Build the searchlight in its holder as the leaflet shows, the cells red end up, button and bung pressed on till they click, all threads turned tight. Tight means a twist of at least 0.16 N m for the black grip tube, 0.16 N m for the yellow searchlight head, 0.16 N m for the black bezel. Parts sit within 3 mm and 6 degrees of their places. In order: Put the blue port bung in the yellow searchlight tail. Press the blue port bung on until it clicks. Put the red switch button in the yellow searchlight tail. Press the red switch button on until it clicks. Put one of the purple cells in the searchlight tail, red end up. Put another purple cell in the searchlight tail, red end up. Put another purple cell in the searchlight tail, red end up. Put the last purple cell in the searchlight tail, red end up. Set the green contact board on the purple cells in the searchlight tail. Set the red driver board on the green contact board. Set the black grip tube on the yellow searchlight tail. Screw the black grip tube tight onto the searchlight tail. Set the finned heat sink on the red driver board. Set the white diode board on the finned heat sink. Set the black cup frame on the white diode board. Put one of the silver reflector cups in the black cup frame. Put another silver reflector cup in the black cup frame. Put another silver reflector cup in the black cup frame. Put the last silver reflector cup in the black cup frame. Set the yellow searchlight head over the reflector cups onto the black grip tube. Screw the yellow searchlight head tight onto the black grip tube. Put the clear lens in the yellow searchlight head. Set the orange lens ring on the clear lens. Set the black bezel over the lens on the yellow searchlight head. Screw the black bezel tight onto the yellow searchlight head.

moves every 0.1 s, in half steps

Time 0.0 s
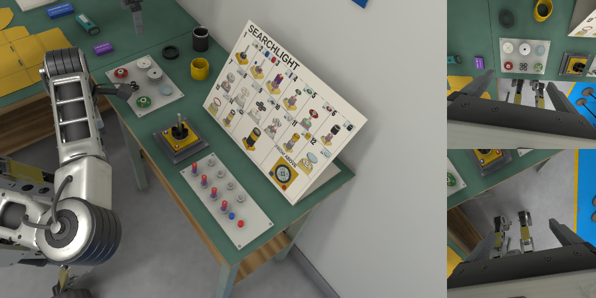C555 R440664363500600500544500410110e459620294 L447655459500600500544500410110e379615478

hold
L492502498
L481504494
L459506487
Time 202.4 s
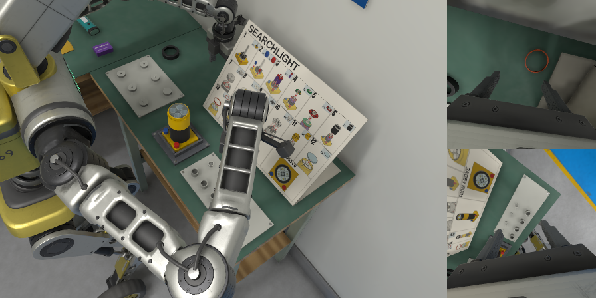C555 R518672351500600500484500401080e501629281 L513706470499600500559500419087e441638479

L562520516
L540516506
L521514500
L510508499
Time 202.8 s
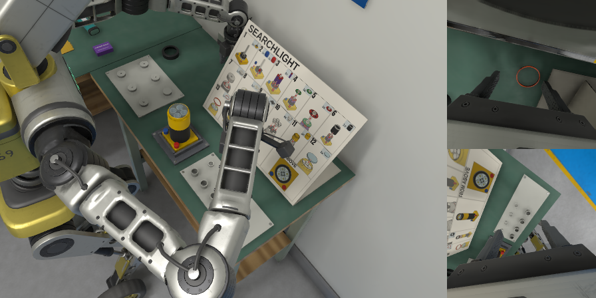C555 R518672351500600500484500401080e501629281 L519709472499600500559500419087e449642470

hold
hold
hold
hold
L501510498
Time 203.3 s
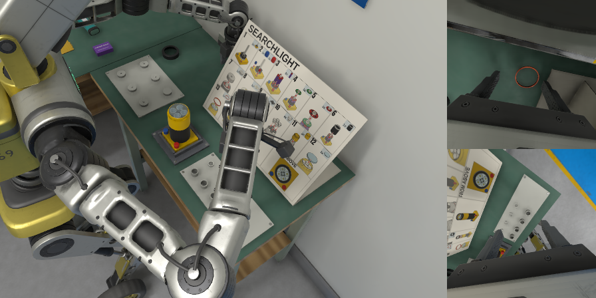C555 R518672351500600500484500401080e501629281 L520710471500600500559500419087e449643469

L503520499
L501522498
L500516500
L500510500
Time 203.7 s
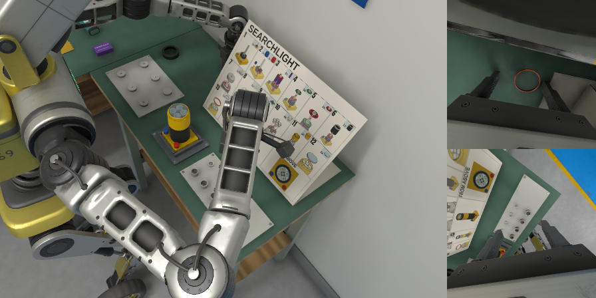C555 R518672351500600500484500401080e501629281 L520714471500600500559500419087e450645468

hold
hold
L500500500500500500463
hold
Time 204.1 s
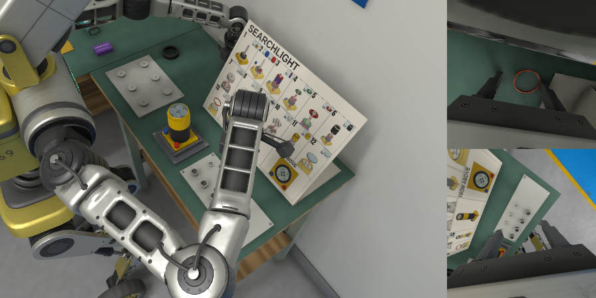C555 R518672351500600500484500401080e501629281 L520714471500600500559500419060e450645468

hold
hold
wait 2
L498486499
L492472498
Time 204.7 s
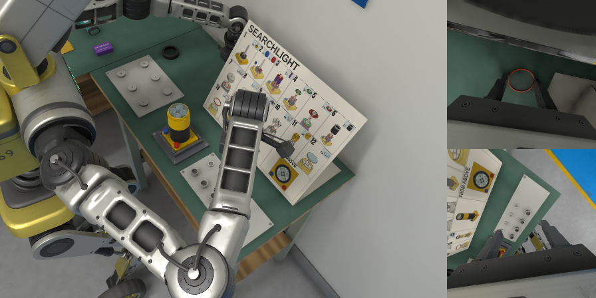C555 R519672351500600500484500401080e501629281 L520713471500600500559500419052e449645468

L468462491
L440458485
L422454475
L415452464
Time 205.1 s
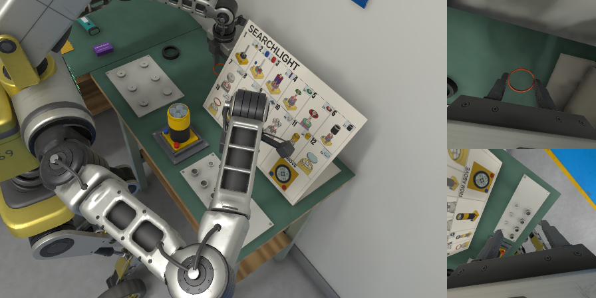C555 R518672351500600500484500401080e501629281 L509704468500600500559500419052e439637481

L415452451e441458545
L418452441e450458532
L421454436
L425454433
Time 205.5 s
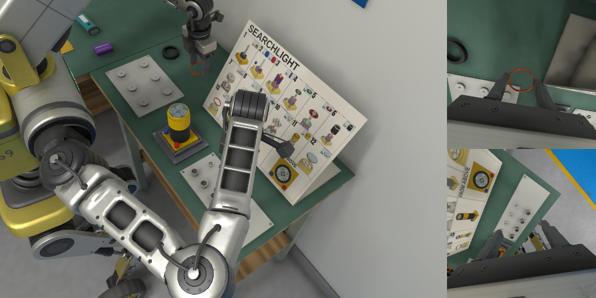C555 R518672351500600500484500401080e501629281 L491694456501600500559500419052e428629489

L433452426
L443454418
L462456408
L480458400
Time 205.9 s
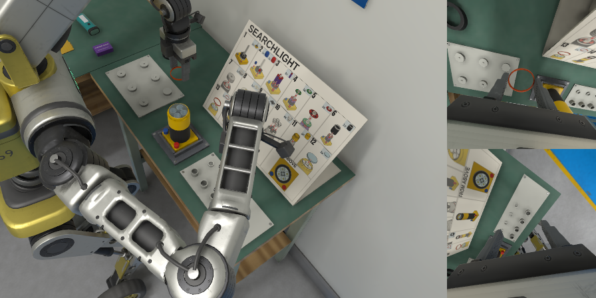C555 R518672351500600500484500401080e501629281 L479684438501600500559500419052e427623488

L496462397e558468450
L507466396e561464440
L513468399e561474436
L514472405e555478434
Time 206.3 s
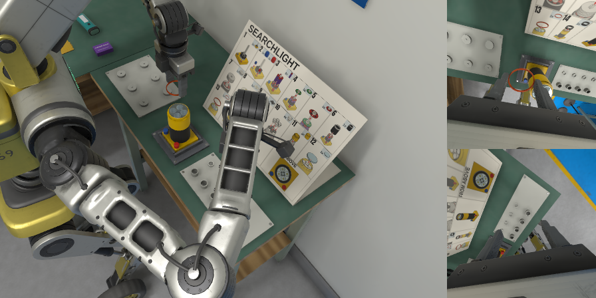C555 R518672350500600500484500401080e501629282 L480676416500600500559500419052e440616475

L512486422e544486442
L509502439
L506512464
L502518488
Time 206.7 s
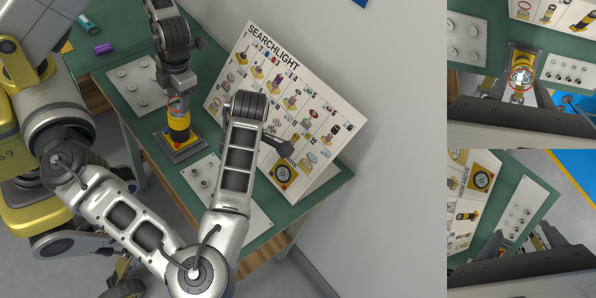C555 R518672350500600500484500401080e501629282 L481675403500600500559500419052e447615465

L501514498
hold
L500500500
hold
hold
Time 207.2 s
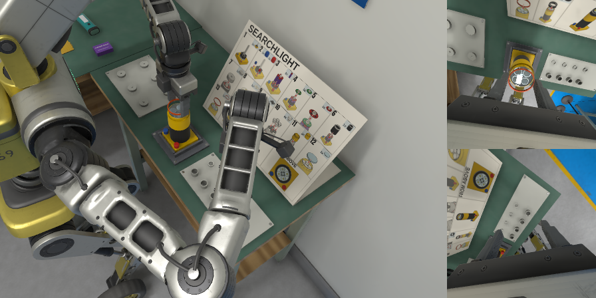C555 R518672351500600500484500401080e501629281 L482677402500600500559500419052e448616465

hold
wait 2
L500504500
L500508500
L500508500
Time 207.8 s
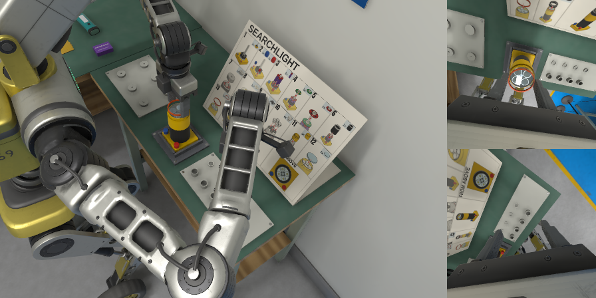C555 R518672351500600500484500401080e501629281 L482678402500600500559500419052e448616465

L500508500
L500508500
L500508500
L500508500
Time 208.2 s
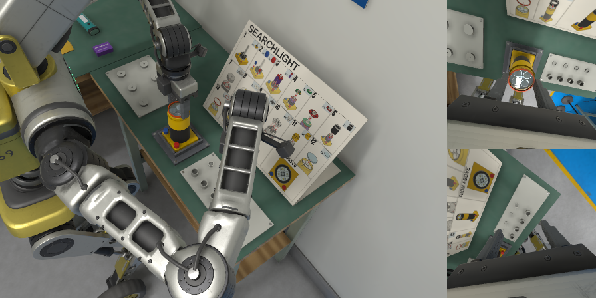C555 R518672351500600500484500401080e501629281 L482680402500600500559500419052e448617465

L500506500
hold
hold
L500500500500500500510
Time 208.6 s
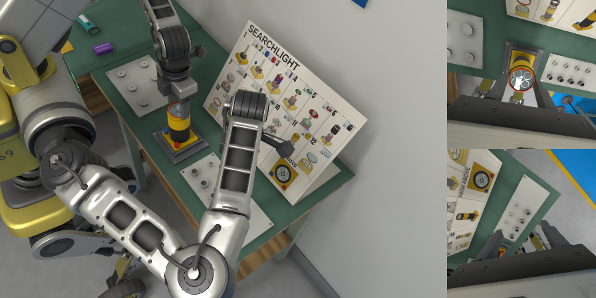C555 R518672351500600500484500401080e501629281 L482680402500600500559500419052e448617465

hold
hold
L500490500
L501478503
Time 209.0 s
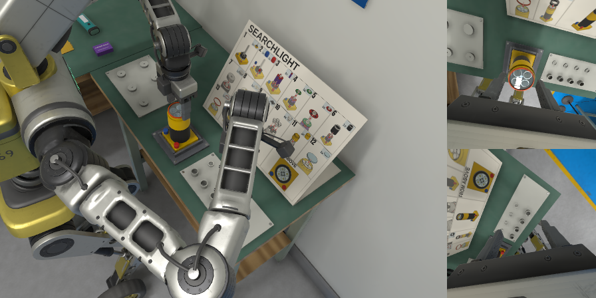C555 R518672351500600500484500401080e501629281 L482679402500600500559500419062e448617465

L498462520
L495452538500498500513
L489474565500494500500
L486508584500492500500
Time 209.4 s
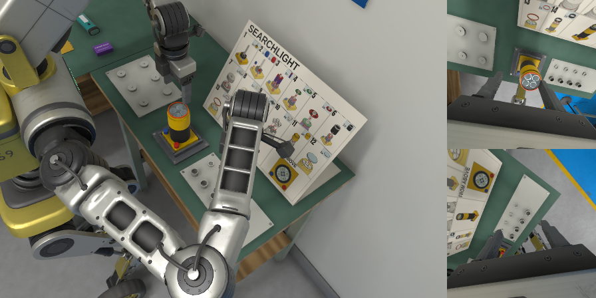C555 R518672350500600500484500401080e501629281 L480672413500600500561500421075e442614471

L484530594500492500500
L484538594502492501500e441520561
L484540594502492501500
L486538595500492500500
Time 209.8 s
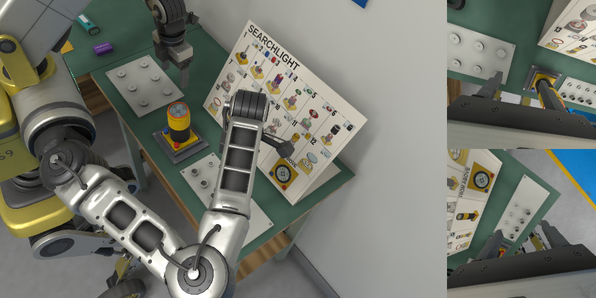C555 R518672350500600500484500401080e501629281 L477680433500600500566500425075e430619485

L484538594500490500500
L484538594500490500500
L485538592502492501500
L487536593502492501500
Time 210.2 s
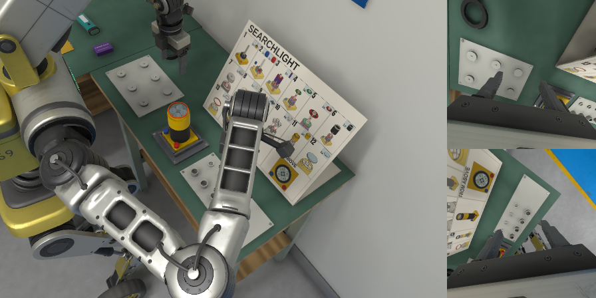C555 R518672351500600500484500401080e501629281 L474688452500600500570500429075e416626494

L486538595500492500500e442518522
L484538594500490500500
L484538594502490501500
L485538592502492501500
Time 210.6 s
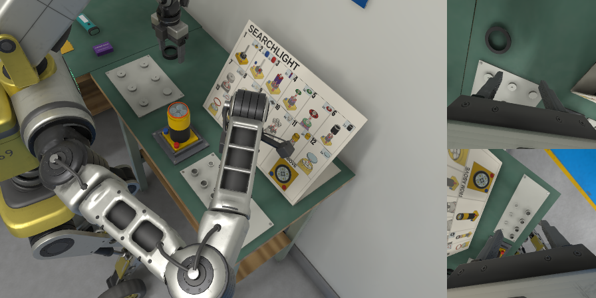C555 R518672351500600500484500401080e501629281 L470697475500600500576500435075e404631498

L485536588500492500500
L487532582501492498500
L489526569501494498500
L493522553500496500500
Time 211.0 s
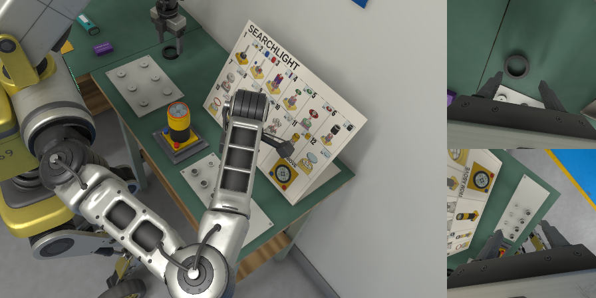C555 R518672351500600500484500401080e501629281 L467704492500600500579500438075e398634499

L495520534502496501500
L498516515
L500508504
hold
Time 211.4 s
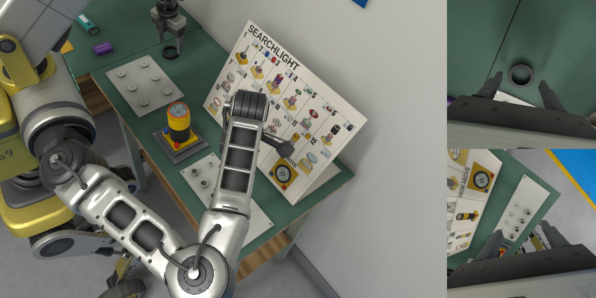C555 R518672351500600500484500401080e501629281 L467707495500600500580500439075e397636499

L500502500
hold
L500500500
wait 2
L500508500498500499500
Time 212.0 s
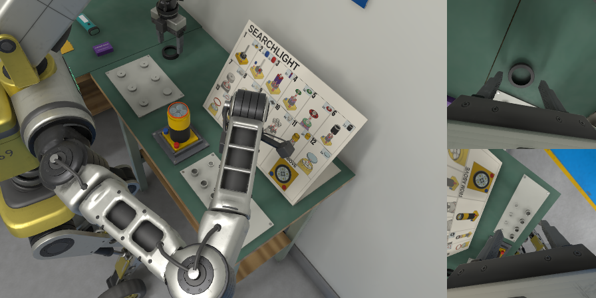C555 R518672351500600500484500401080e501629281 L467707495500600500580500439075e397636499

L498518499
L498526499
L500528500e505502496
L500524500
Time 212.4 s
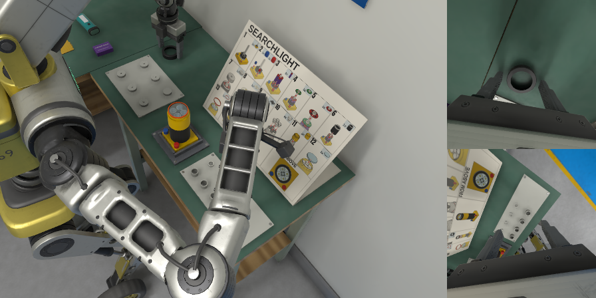C555 R518672351500600500484500401080e501629281 L467713495500600500580500439075e398637499

L500514500
L500506500
L500502500
hold
L500500500500500500478
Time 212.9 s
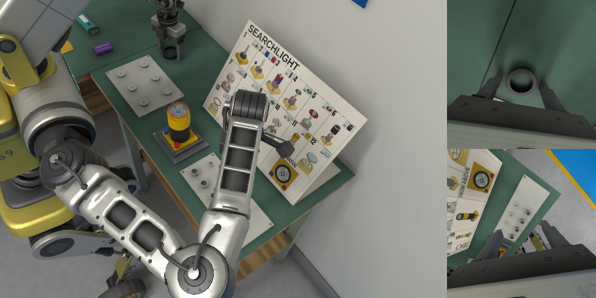C555 R518672351500600500484500401080e501629281 L467714495500600500580500439075e398638499

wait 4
L500500500500500500494
hold
hold
L500488500
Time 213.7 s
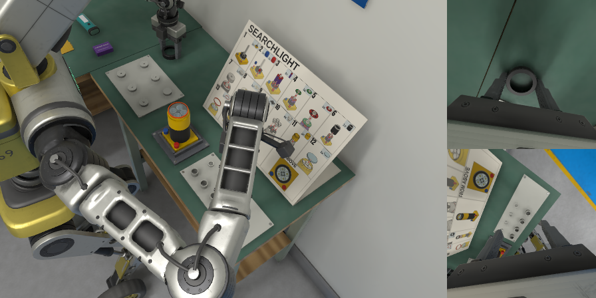C555 R518672351500600500484500401080e501629281 L467714495500600500580500439059e398638499

L500472496
L503452479
L506440460500498500500
L511446435500494500500
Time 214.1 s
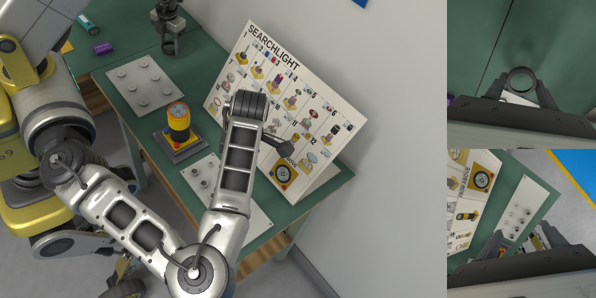C555 R518672351500600500484500401080e501629281 L467705490500600500580500440059e397634499

L515458415500492500500
L517464404499492502500
L515466403499490502500e545474489
L515466403500490500500e549474486
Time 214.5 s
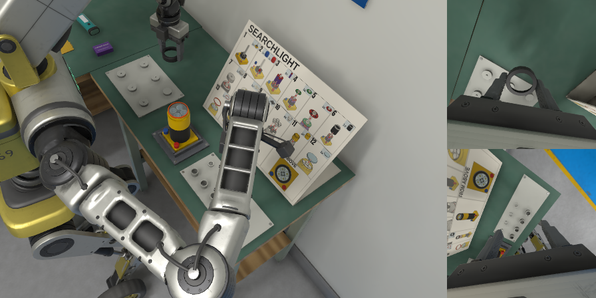C555 R518672351500600500484500401080e501629281 L471696471500600500584500446059e405630498

L515466403500492500500e553478484
L517466404500492500500
L517466404498490499500
L517466404498490499500
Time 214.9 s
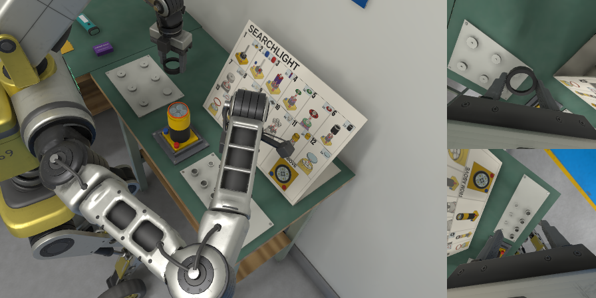C555 R518672351500600500484500401080e501629281 L474688449500600500587500451059e418625493

L514466405499492502500
L514466405499492502500e566472455
L517466404500492500500e561466452
L517466404500490500500
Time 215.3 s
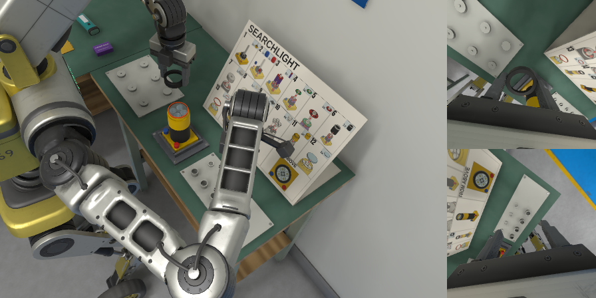C555 R518672351500600500484500401080e501629282 L477681428500600500590501457059e432619483

L516466406498490499500
L516468410498492499500
L513472418500494500500
L511490435500494500500
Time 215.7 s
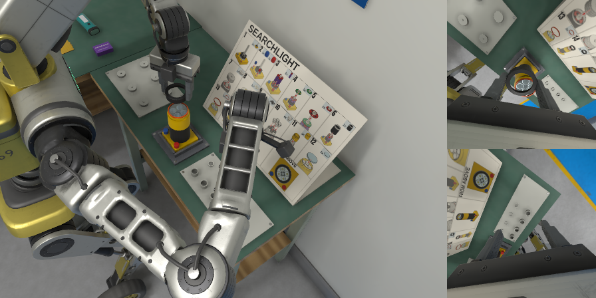C555 R518672351500600500484500401080e501629282 L481674408499600501593501463059e444614470

L507506454
L505516475
L500516491
L500510500
